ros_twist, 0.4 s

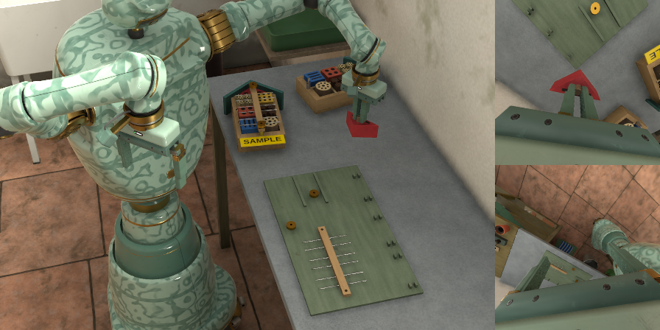R 440 -261 456, -1 0 -100, -96 -26 1, 110. L 427 427 187, 0 0 -100, -100 -3 0, 11. Base. Camera 1196 -760 1262, -53 52 -67, 71 70 -2

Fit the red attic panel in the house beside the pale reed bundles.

right_twist: {linear: {x: 0.000, y: 0.000, z: 0.000}, angular: {x: 0.00, y: 0.00, z: 0.00}}
right_gripper: {position: 0.110}
left_twist: {linear: {x: -0.059, y: 0.095, z: -0.001}, angular: {x: -0.01, y: -0.01, z: 0.72}}
left_gripper: {position: 0.008}
cmd_vel: {linear: {x: 0.000, y: 0.000}, angular: {z: 0.000}}
